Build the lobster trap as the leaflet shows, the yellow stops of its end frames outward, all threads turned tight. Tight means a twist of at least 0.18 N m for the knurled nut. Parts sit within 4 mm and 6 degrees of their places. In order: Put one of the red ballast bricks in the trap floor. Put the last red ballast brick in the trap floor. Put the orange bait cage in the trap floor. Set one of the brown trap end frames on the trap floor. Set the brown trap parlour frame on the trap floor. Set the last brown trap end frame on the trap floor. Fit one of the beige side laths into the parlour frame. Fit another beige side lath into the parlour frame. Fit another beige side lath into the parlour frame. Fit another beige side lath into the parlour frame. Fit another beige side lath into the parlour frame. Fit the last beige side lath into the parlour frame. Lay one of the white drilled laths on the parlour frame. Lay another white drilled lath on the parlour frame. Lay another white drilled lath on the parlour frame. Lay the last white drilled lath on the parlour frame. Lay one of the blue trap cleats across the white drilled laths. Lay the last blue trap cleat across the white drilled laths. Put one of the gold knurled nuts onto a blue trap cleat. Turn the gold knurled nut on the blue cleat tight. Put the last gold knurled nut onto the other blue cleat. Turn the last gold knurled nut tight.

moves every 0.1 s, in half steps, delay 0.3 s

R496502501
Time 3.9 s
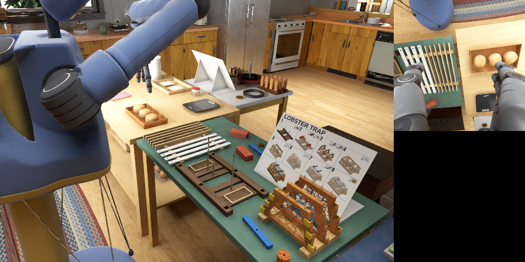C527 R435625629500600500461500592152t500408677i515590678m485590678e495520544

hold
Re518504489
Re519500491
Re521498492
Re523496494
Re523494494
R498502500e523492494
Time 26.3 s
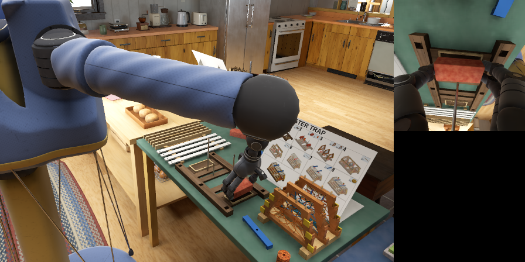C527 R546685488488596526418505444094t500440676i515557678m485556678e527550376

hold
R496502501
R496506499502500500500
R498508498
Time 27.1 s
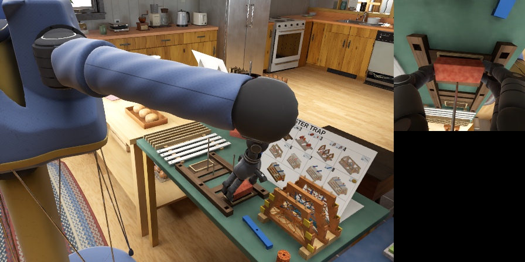C527 R546687488488596527418505444094t500440676i515557678m485556678e527551375

R496502499496500499500
R496502501491500497500e517496525
R495504505485500497500
R497506507485500495500
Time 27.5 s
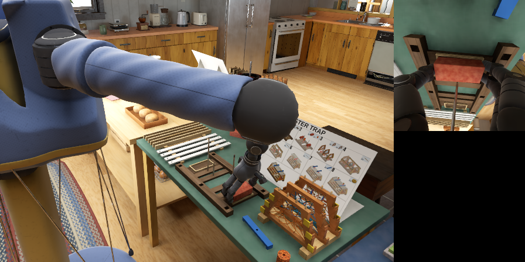C527 R546689488488596526418505444094t500440676i515557678m485556678e527552375

R497508507487500494500
R497504505
R498502502498500498500
hold
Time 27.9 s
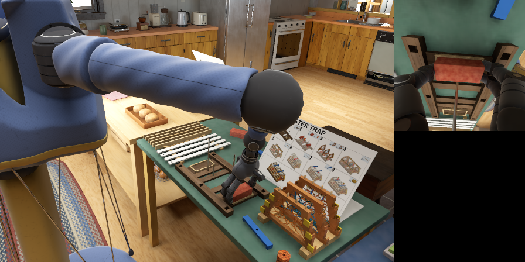C527 R546690488490598518418502443094t500440676i515557678m485556678e531550382

hold
R498492500508500501500
R500482500515500503500
R500474498517500503500
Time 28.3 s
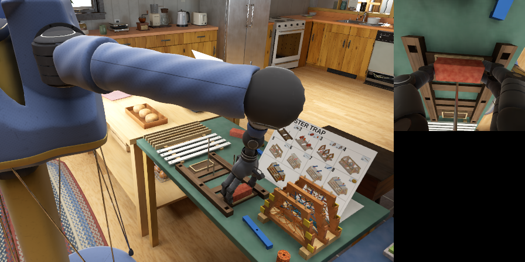C527 R546690488491599514418500443094t500441676i515557678m485557678e533550386

R500472498517500503500
R498482500
R498492502504500501500
hold
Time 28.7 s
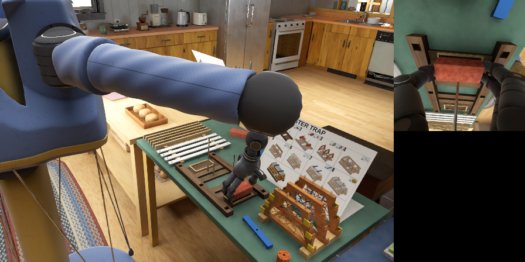C527 R546687488488597523418503443094t500441676i515557678m485556678e529550379

hold
hold
hold
hold
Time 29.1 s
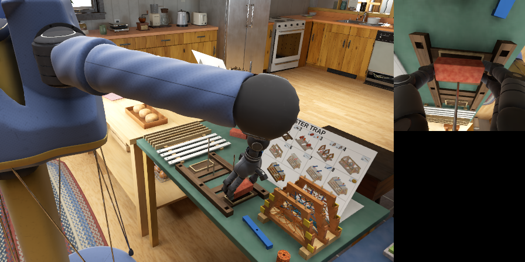C527 R547685488487596526418505443094t500441676i515557678m485556678e527550376

R496504499
R495510497502502500500
R495510497
R496508499
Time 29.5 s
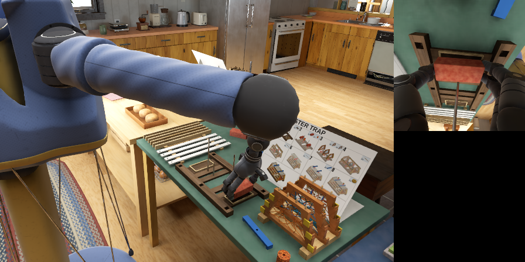C527 R546685488488596526418505443094t500441676i515557678m485556678e527550375

R496506503
R496506503
R496502501498500500500
R495500497496500499500
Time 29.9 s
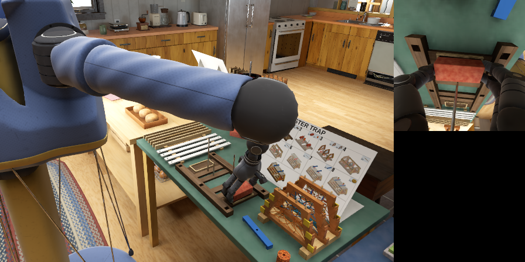C527 R546688487488596527417505444094t500441676i515557678m485556678e526551374

R496502501489500496500
R496504503485500495500
R497506507483500495500
R497506507483500495500
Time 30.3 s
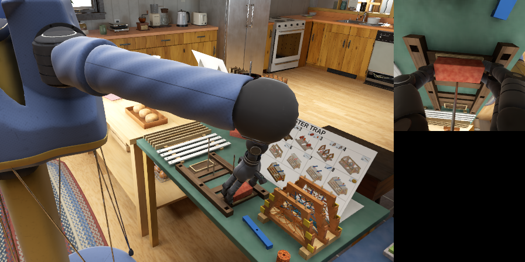C527 R546689487488596525417505444094t500440676i515557678m485556678e527552375

Re520498533
R496500503496500499500
hold
hold
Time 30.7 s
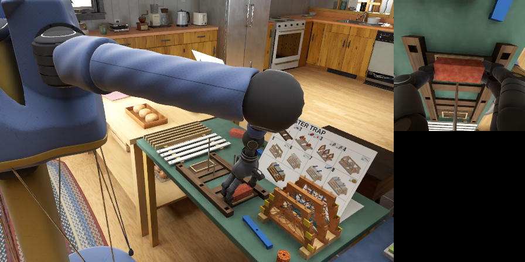C527 R546690488491599515417501444094t500441676i515557678m485556678e532551384

hold
hold
R496502503t500515500i500488500m500489500
Rt500501500i500500501m500500501
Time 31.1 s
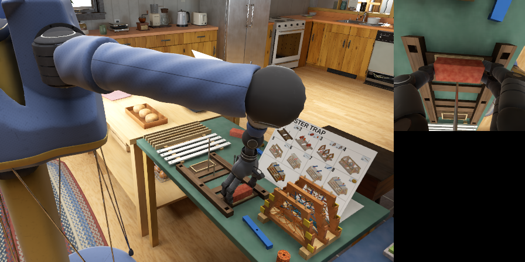C527 R546690488491599512417500444094t500440676i515557678m485556678e533549386

Rt500499500i500501500m500501500
Rt500498500i500502500m500502500
Rt500497500i500503500m500503500
Rt500493500i500507500m500508500
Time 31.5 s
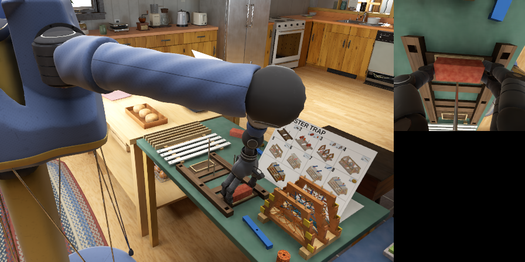C527 R546690488491599512417500444097t500439676i515558678m485558678e534549387

Rt500492500i500508500
Rt500496500
Ri500502500
Rt500501500
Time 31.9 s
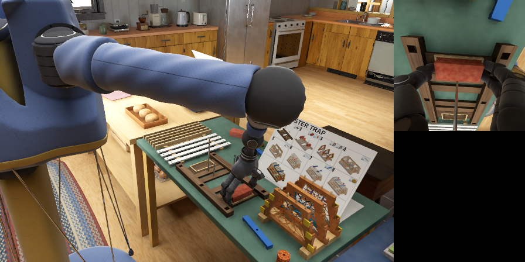C527 R546691488491599513417500444108t500433676i515564678m485564678e533550386

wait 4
R496474501t500509500i500491500m500492500
R498448502t500512500i500488500m500488500
R501428508500498500500i500488500m500488500
R507418515t500506500i500488500m500488500
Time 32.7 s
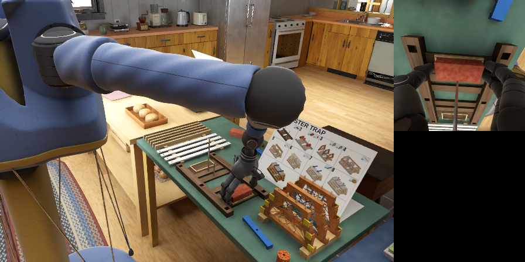C527 R546691488492599513417500444112t500432676i515566678m485566678e533550386

R512402522500496502500t500504500i500488500m500488500e498454498
R517388529502494502500t500505500i500488500m500488500e496448503
R520380533502494502500t500507500i500495500m500495500e497450507
R520382533500494502500t500512500i500495500m500495500e500454512
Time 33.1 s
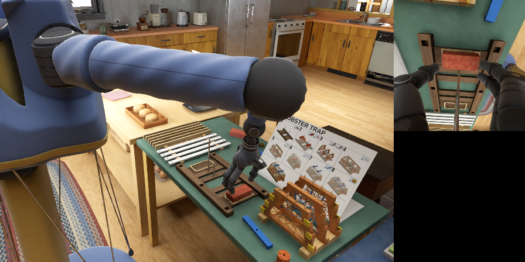C527 R547677489492599513418501443087t500443676i515553678m485553678e532544384

R528392542501492504500t500501500i500499500m500499500e507454525
R536410556503488504500t500505499i500493499m500492499
R547448581503484506500t500503500i500498500m500498500
R555484602505480505500t500505500m500499500
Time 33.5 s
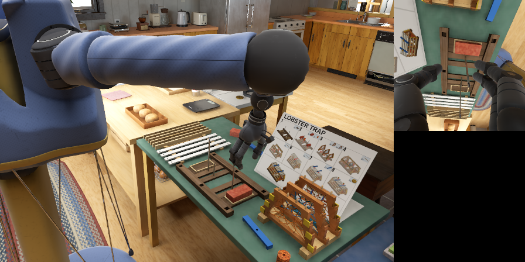C527 R551656494491599515420501440071t500450676i515543678m485543678e531531385

R556510612505480507500i500498500m500498500e547510614
R553510613507480507500t500510499i500492499m500492499
R545508616507478505500t500503500i500498500m500498500
R537510615507478505500t500499500i500503500m500503500
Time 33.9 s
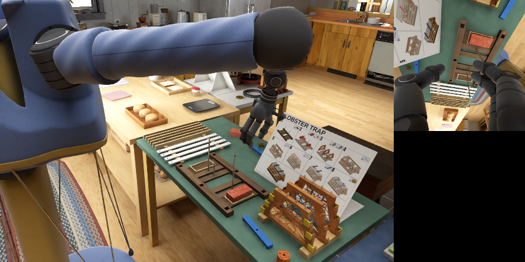C527 R561640511485598516428500431060t500457676i515539678m485539678e537525400

R532508620505478505500i500505501
R528510621505478505500e519522641
R520510624505482505500e511522642
R514512623505486503500e504524646
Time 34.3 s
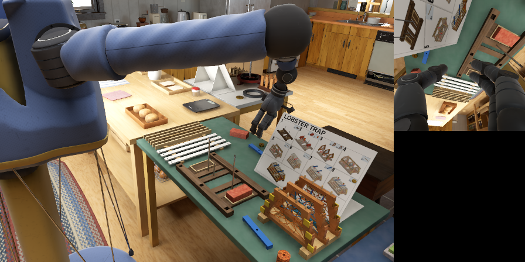C527 R572642535477596517440499420053t500461676i515536678m485536678e545525426

R506512623502492502500
R499518620
R492540613502500498500
R486560604
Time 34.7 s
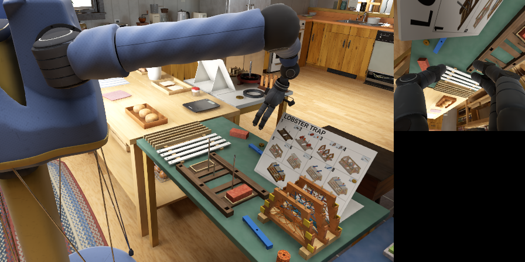C527 R577645561469594516451499413058t500459676i515539678m485539678e547527457

R481572601
R477576600
R475576598
R472574596
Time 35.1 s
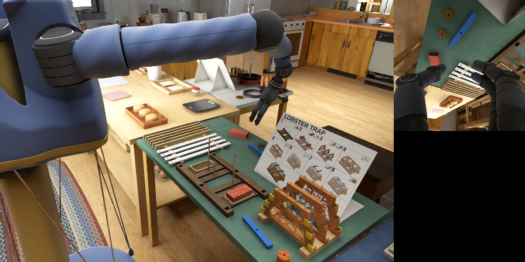C527 R577652585469594516453499412058t500459676i515539678m485539678e545535482

R468572593
R467568587
R470556572
R479540551
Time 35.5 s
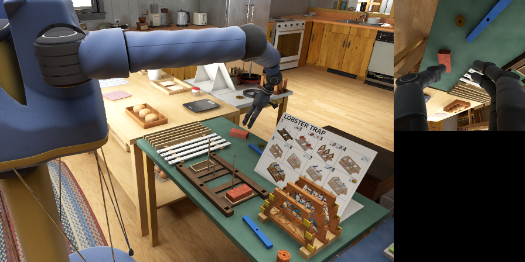C527 R572668607468594516453499412058t500459676i515539678m485539678e538548505

R488520524
R493506505
hold
hold
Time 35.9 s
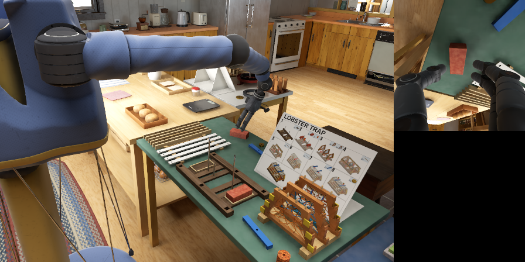C527 R567679621469594516453499412058t500459676i515539678m485539678e529558523

hold
R495522497
R495542495
R495546493
